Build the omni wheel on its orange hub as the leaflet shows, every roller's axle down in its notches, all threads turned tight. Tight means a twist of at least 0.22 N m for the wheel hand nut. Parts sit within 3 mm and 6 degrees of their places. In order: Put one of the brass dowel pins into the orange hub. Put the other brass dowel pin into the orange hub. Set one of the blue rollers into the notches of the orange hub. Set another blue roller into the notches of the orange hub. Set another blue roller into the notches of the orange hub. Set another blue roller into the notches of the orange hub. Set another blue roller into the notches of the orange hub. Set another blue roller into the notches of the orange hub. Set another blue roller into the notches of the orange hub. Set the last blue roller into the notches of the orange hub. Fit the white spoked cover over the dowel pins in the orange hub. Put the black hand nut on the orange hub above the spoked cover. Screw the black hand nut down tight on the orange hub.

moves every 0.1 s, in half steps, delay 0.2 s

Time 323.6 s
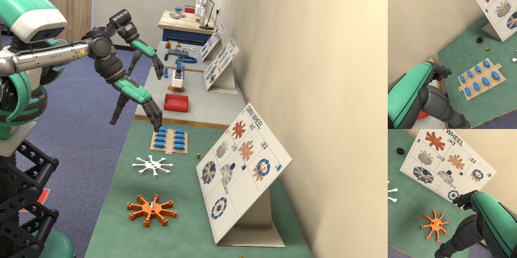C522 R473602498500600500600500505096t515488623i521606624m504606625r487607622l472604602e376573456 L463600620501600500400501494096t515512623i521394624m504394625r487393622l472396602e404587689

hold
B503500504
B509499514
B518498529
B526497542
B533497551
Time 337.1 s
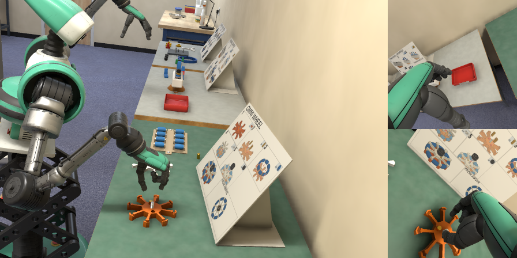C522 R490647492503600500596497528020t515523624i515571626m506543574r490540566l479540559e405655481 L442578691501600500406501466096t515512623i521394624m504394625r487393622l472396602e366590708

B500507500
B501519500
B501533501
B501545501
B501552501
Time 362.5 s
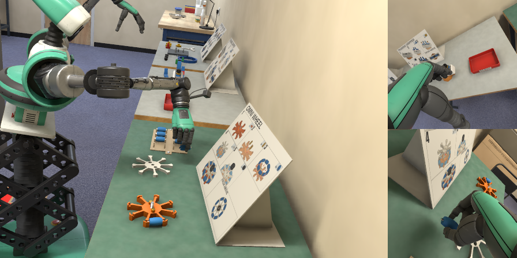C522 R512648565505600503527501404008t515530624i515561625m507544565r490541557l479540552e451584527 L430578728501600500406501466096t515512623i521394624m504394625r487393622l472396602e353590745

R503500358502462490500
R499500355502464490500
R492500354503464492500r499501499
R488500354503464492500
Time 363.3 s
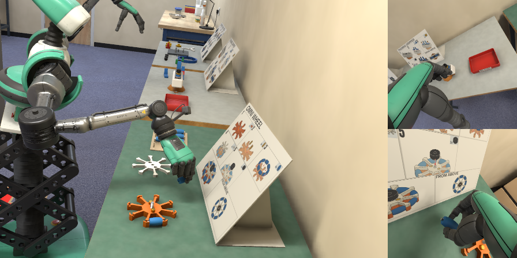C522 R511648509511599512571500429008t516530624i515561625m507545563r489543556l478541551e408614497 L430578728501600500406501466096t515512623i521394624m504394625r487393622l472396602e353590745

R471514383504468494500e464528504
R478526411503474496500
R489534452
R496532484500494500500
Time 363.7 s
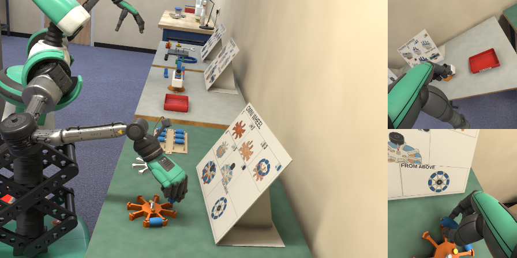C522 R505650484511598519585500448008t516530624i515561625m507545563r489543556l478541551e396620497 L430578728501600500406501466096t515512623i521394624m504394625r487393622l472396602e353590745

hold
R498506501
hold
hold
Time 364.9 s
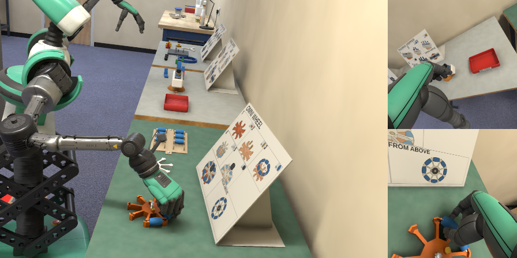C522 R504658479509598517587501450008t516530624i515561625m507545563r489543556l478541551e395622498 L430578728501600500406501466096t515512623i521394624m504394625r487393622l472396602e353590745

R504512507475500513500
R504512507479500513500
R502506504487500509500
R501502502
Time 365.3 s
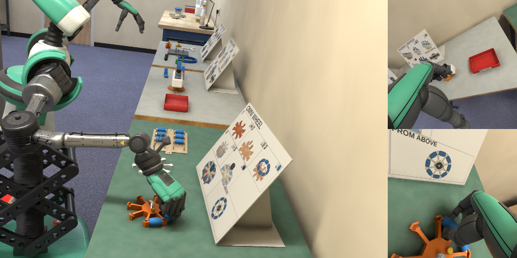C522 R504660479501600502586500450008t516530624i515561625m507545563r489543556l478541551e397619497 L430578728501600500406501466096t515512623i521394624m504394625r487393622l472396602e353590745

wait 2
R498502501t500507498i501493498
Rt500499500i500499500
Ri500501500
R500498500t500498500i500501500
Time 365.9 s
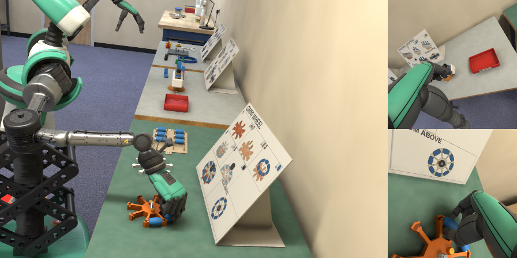C522 R504661480498600498587500450008t516530624i515561625m507545563r489543556l478541551e398617497 L430578728501600500406501466096t515512623i521394624m504394625r487393622l472396602e353590745

R499482498t500498500i500502500e503504501
R500460504500498500500t500497500i500502500e501506502
R496442531499482498500t500497500i500505500m500499504r500500503l500500502
R491436567499462498500r500499503l500499503
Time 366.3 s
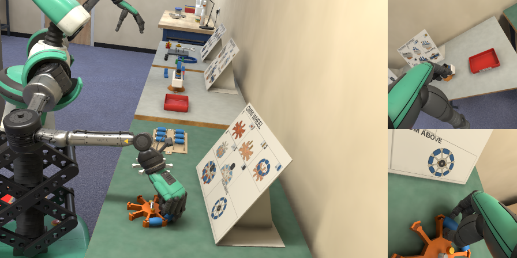C522 R504660480498600498587501450012t515528624i515564626m507545563r489543556l478541551e398617497 L430578728501600500406501466096t515512623i521394624m504394625r487393622l472396602e353590745

R484454602500448500500m500499508r500498507l501498506
R480478626503440501500m499499507r500499504e483512502
R479494638503436501500m500500503l500500503e486514503
R480498640502434499500m500500502r500500502l500500502e495510503
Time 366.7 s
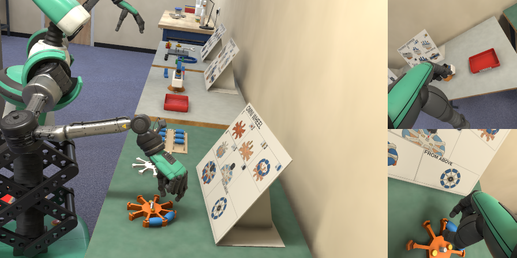C522 R503649491500600497595499469016t515525624i515569626m507544568r490541560l478540555e396618497 L430578728501600500406501466096t515512623i521394624m504394625r487393622l472396602e353590745

R480498640502434499500m500500502e503500501
R480502640503434501500r500500502e513500500
R481500641503434501500m500500502r500500502l501500501e526490498
R481500641503436501500e535486498
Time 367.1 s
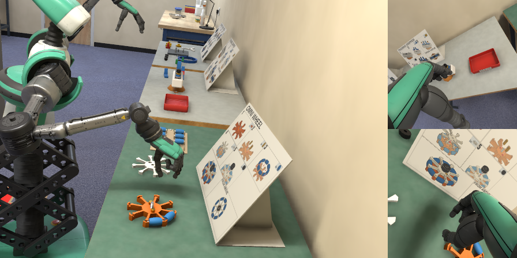C522 R499648518501600498599500513017t515525624i515569626m507543572r490541564l478539558e394620497 L430578728501600500406501466096t515512623i521394624m504394625r487393622l472396602e353590745

R481500641503436501500e547478499
R481498641503436501500e556474501
R479500642503434501500
R480498640503434501500
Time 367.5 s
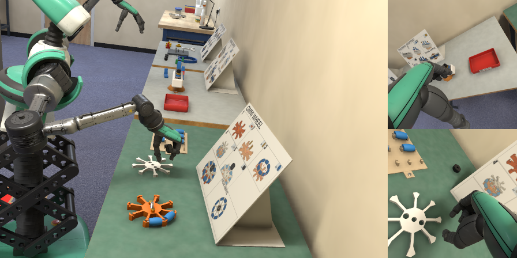C522 R495648546501600498584500554017t515525624i515569626m507543574r490541565l479539559e401617497 L430578728501600500406501466096t515512623i521394624m504394625r487393622l472396602e353590745

R480500640503434501500
R481500641503436501500
R481502641503436501500
R481506637503438501500
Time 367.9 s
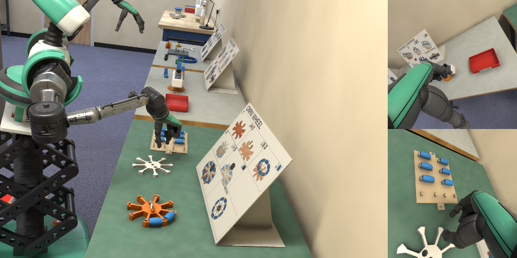C522 R491648574501600499552501586017t515525624i515569626m507543574r490541565l479539559e416608499 L430578728501600500406501466096t515512623i521394624m504394625r487393622l472396602e353590745

R484516615503442501500e592442568
R487530589503450501500e574460564
R495536552502470499500e546480542
R497536521
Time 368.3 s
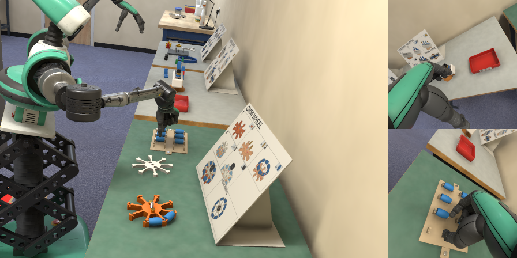C522 R487649601500600499511501599017t515525624i515569626m507543574r490541565l479539559e437595510 L430578728501600500406501466096t515512623i521394624m504394625r487393622l472396602e353590745

R501520502
R499508498
hold
hold
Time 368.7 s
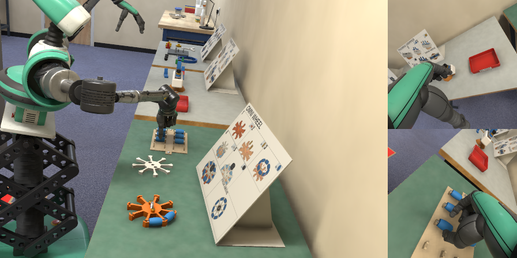C522 R487656607500600500498500600017t515525624i515569626m507543574r490541565l479539559e443592515 L430578728501600500406501466096t515512623i521394624m504394625r487393622l472396602e353590745

hold
R502516499t500505500i500494500
R501530497
R501526497i500494500
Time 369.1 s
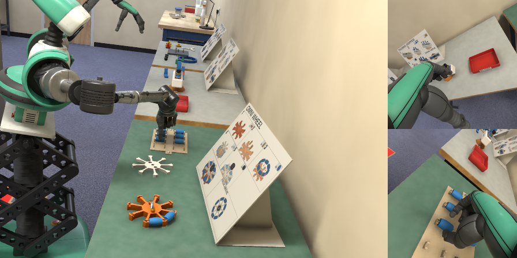C522 R486656607501600500498500600017t515525624i515569626m507543574r490541565l479539559e443592515 L430578728501600500406501466096t515512623i521394624m504394625r487393622l472396602e353590745

R499510498501500502500t499504500i500493500
R500500500t500501500i500496499
R500496500t500507498i501492497m500500498r500500499l500500499
R500482500t501513496i502488495m500500497r500500497l500500497
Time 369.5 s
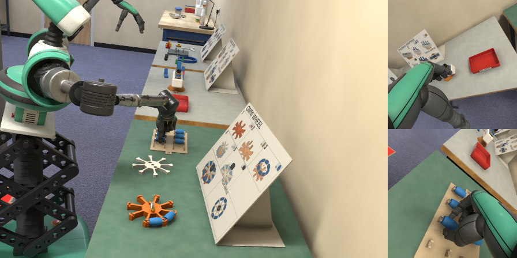C522 R487660607500600500498500600009t515529625i515563626m507543574r490541565l479539559e444594515 L430578728501600500406501466096t515512623i521394624m504394625r487393622l472396602e353590745

R502464495500502500500t501515495i502487495m500500497l501500497
R504444469499512503500i502486496m500500497r500500497
R511438437500526504500m500500497r500500497l501501498
R516454398501536506500m500500497l500500498
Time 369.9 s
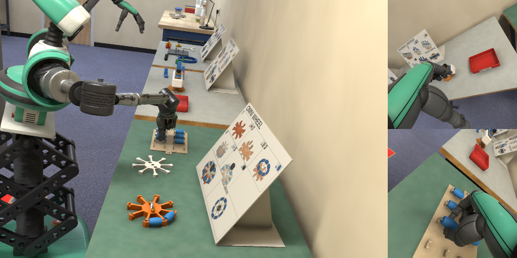C522 R487657607500600500498500600008t515530624i515561625m507543572r490541563l479539557e443593515 L430578728501600500406501466096t515512623i521394624m504394625r487393622l472396602e353590745

R520478374501542506500m500500497r500501497l500500498
R524494360500544509500m500500497l500500498
R525498358502544508500
R525500358502544508500t502514496m500500497r500501497l500501498e421554472
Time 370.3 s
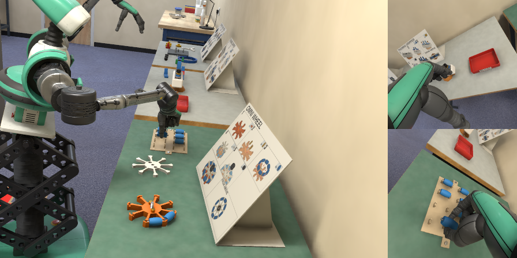C522 R490648589497600502521499598007t515530624i515561626m507544568r490541560l479540554e430599505 L430578728501600500406501466096t515512623i521394624m504394625r487393622l472396602e353590745

R522502357502544508500e432552480
R523500359502544508500e443546488
R522502357502544508500m500501498r500501499l500501499
R525500358503546505500
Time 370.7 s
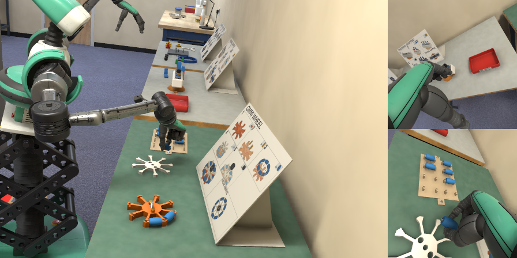C522 R494648561492600506549499587008t515530624i515561626m507544565r490542557l478541552e414610498 L430578728501600500406501466096t515512623i521394624m504394625r487393622l472396602e353590745

R524502356503546505500
R524500356504544504500e481510498
R524500356505544506500e494510501
R524500356504544504500
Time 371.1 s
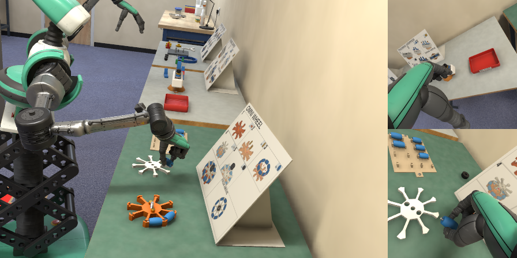C522 R499648533491599511574499567008t515530624i515561626m507545563r490543556l478542551e406615497 L430578728501600500406501466096t515512623i521394624m504394625r487393622l472396602e353590745

R523504359504544504500
R519514377504540503500
R517524400504534503500
R510532439501522502500
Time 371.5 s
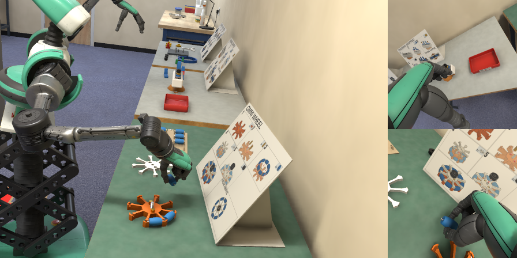C522 R503648505491598519591500542008t515530624i515561626m507545563r490543556l478542551e405615497 L430578728501600500406501466096t515512623i521394624m504394625r487393622l472396602e353590745

R505534475
R503522496
hold
R500500500499500498500
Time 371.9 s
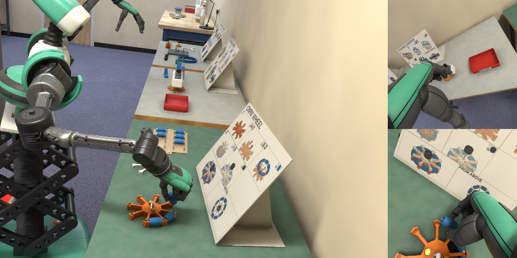C522 R505654491493597522596501527008t515530624i515561626m507545563r490543556l478542551e407614497 L430578728501600500406501466096t515512623i521394624m504394625r487393622l472396602e353590745

hold
hold
R502504499500502500500
R501510497501506502500
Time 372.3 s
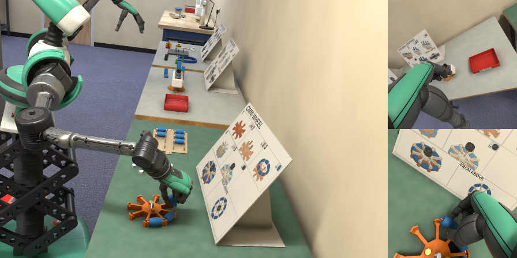C522 R505655491494597522596500527008t515530624i515561626m507545563r490543556l478542551e406614497 L430578728501600500406501466096t515512623i521394624m504394625r487393622l472396602e353590745

R501512497
R501510497
R501508497497500499500e503508501
R499506498492500497500
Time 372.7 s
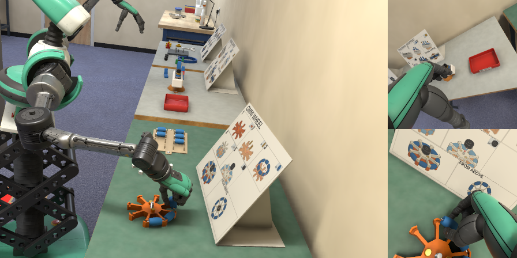C522 R505657491494597522597501524008t515530624i515561626m507545563r490543556l478542551e406614497 L430578728501600500406501466096t515512623i521394624m504394625r487393622l472396602e353590745

R499508503482500496500
R496512506474500493500
R497510508473500491500
R496510506477500494500
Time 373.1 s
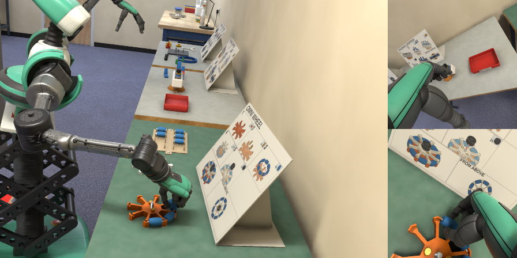C522 R505659490495598517597501524008t515530624i515561626m507545563r490543556l478542551e405616497 L430578728501600500406501466096t515512623i521394624m504394625r487393622l472396602e353590745

R499506503487500496500
hold
R500500500
hold
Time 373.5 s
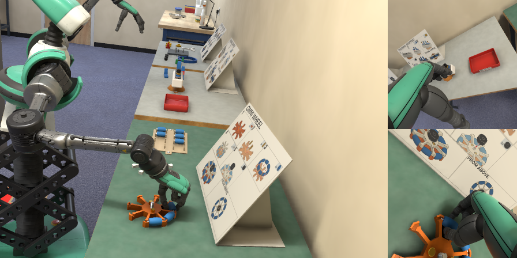C522 R505661491500600501597500524008t515530624i515561626m507545563r490543556l478542551e400617497 L430578728501600500406501466096t515512623i521394624m504394625r487393622l472396602e353590745

hold
Rt501507499i501493498
R500502500t501500500i500499500
Rt500499500i500501500
R500498500t500499500i500502500
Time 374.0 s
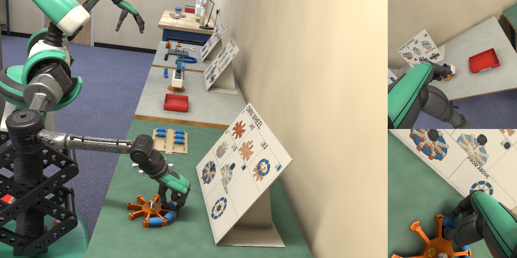C522 R505661491500600501597500524009t515529624i515562626m507545563r490543556l478542551e400617497 L430578728501600500406501466096t515512623i521394624m504394625r487393622l472396602e353590745

R500482500t500498500i500502500
R500460504498498501500t500498500i500503500
R499440534498486501500t500496500i500506500m500499504r500499504l501498502
R499434570500474500500t500498500i500505500l501497503e512498501
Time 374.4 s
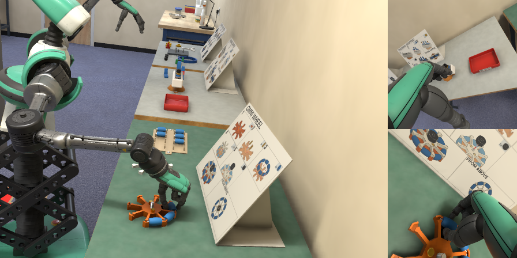C522 R505659491500600501597500524012t515527624i515564626m507545563r490543556l478542551e400617497 L430578728501600500406501466096t515512623i521394624m504394625r487393622l472396602e353590745

R499452606500462500500m499500506r500497504l501498505
R501478627500458500500m499500506r500499505
R501496640500454500500i500499499m500500503r500499505l500500503
R500500643500454500500m500500502r500500504e530486503
